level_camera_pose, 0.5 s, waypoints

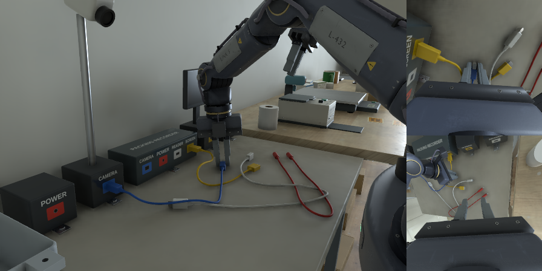R 245 76 922, -35 92 -18, 49 34 80, 31. L 59 306 796, 12 99 -3, 99 -12 -10, 13. Base. Camera 322, 1 29 96, 100 -2 0
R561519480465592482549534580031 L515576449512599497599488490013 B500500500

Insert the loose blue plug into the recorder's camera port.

R559520479463591481549537579031 L515573449512599498599487491000
